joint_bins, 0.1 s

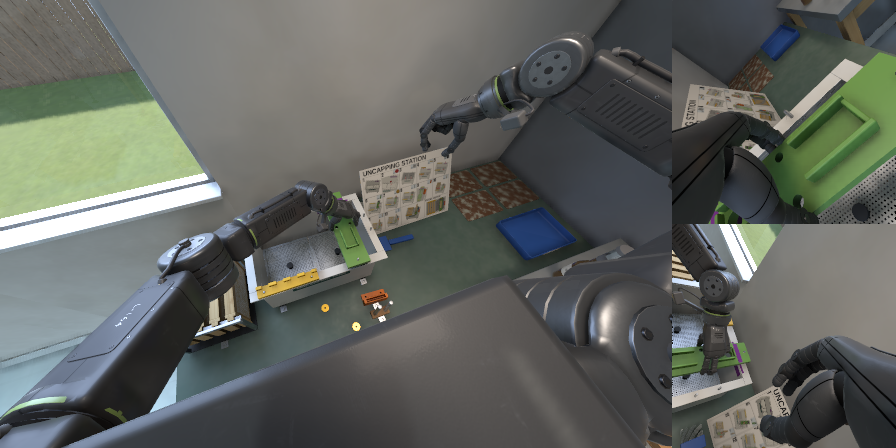R joints 106 94 -94 119 101 -64 -11, 422 -360 547, 0 0 -100, 82 58 0, 27, tips 12 19 104, 20 59 105, 5 59 105, -8 34 56, -18 33 50. L joints 57 -7 -85 50 81 -48 -42, 480 -177 245, 2 4 -100, 2 100 4, 67, tips 13 -1 104, 20 -81 106, 5 -81 105, -9 -36 47, -19 -35 43. Torso joints 935. Base. Head -19 57. Camera 119 -26 865, 51 -18 -84, -33 -94 0

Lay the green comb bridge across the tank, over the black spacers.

128 128 128 128 128 128 128 87 128 128 128 128 128 128 128 128 128 128 128 128 128 128 128 128 128 128 128 128 128 128 233 128 130 128 128 126 128 128 126 128 128 128 128 128 128 128 128 128 128 128 128 128
